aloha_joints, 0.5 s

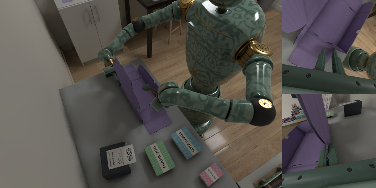R joints 79 31 -79 53 -47 79 -120, 625 -95 42, -2 97 -24, 100 1 -1, 3. L joints 112 46 -98 96 -87 82 -44, 532 149 110, -4 -45 -89, -91 -35 22, 17. Torso joints 240. Base. Camera 781 513 799, -24 -52 -82, -89 46 -3
[1.951, 0.795, -1.715, 1.675, -1.516, 1.438, -0.771, 0.15, 1.387, 0.537, -1.384, 0.929, -0.827, 1.372, -2.087, 0.02, 0.240, 0.000, 0.000, 0.000]

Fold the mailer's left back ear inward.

[1.827, 0.853, -1.649, 1.401, -1.288, 1.385, -0.625, 0.08, 1.383, 0.531, -1.385, 0.917, -0.829, 1.378, -2.099, 0.00, 0.240, 0.000, 0.000, 0.000]
